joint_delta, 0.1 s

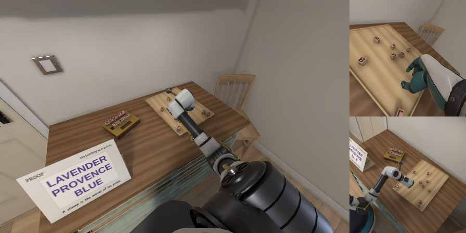R joints 19 33 96 1 -89 73, 499 -496 931, 22 7 -97, 32 -95 0, 18, tips 15 24 124, 15 70 125, 6 44 74, -10 40 66, -22 39 60. Torso joints 364. Base. Head -40 42. Camera 68 -59 1470, 55 -47 -69, -64 -77 2

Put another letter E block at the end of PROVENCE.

R486554458505473608499t500500500i500500500m500500500r500500499l500500500 B500500500 E501500
